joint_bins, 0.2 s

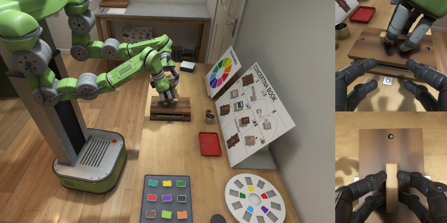R joints -21 -1 82 39 37 -121 142, 598 -23 879, 37 6 -93, 16 -99 0, 11, tips 18 -12 146, 18 15 145, -18 15 146, -18 -12 145. L joints 10 -15 97 23 90 -112 53, 573 80 897, 26 -77 -58, -95 -32 0, 42, tips 18 29 147, 18 -29 146, -18 -29 146, -18 29 147. Torso joints 566. Base. Camera 706 -813 1539, -11 73 -68, 98 17 3

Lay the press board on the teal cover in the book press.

128 127 127 129 127 130 127 0 128 128 128 128 128 128 128 128 128 128 128 128 128 128 128 128 128 128 128 84 128 128 128 128 128 128 128 128 128 128 128 128 128 128 128 128
